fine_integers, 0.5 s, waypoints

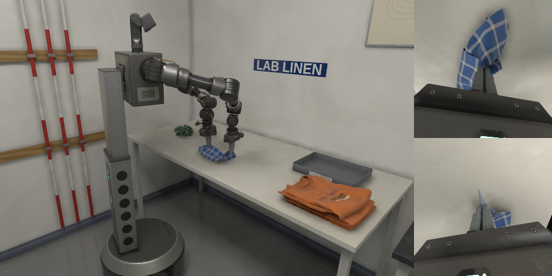R 539 -242 77, 0 1 -100, -94 -35 0, 2. L 472 -67 82, 10 3 -99, 97 23 10, 3. Base. Camera -388 -1642 736, 45 83 -32, 88 -47 1
53878,-24189,7674,-25764,17901,43,231,47224,-6683,8212,19035,24160,1293,303,0,0,0

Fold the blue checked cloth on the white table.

53875,-24192,7672,-25760,17913,47,0,46746,-7125,4709,18494,23459,2758,0,1,0,-2
